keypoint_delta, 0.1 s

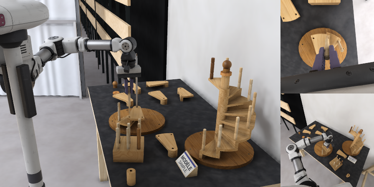R -56 511 1354, 0 100 0, -98 0 -18, 12. Base. Camera 746, 0 36 93, 100 0 0

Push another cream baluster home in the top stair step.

R501516514486500500509500501 B500500500
